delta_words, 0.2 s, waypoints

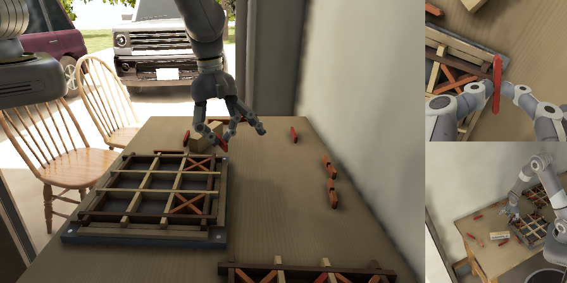R 11 299 636, 11 99 -1, 95 -10 30, 6, tips 0 -15 176, 30 112 166, 0 14 178, -30 108 169. Base. Camera 396, -1 44 90, 100 3 0

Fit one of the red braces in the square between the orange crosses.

R left 27 near 50 tipnear 1 ccw 9 close 6t500504499i500496503m500493497r500501500 B500500500
